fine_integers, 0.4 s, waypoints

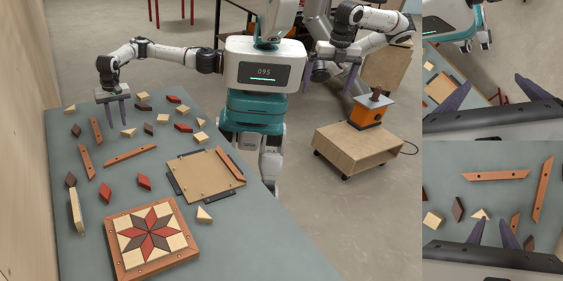R 290 -578 935, 0 1 -100, 52 -85 0, 40. L 316 198 1172, 0 0 -100, 0 100 0, 128. Base. Camera 1266 -131 1657, -79 -5 -62, -9 99 4
28996,-57789,93476,-30202,-8465,-41,3984,31565,19809,117169,0,31410,-9,12800,0,0,0

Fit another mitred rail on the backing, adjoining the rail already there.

26129,-69117,92333,-30289,-8508,22,3984,31575,19816,117157,-1,31415,-2,12800,-5,-2,-1
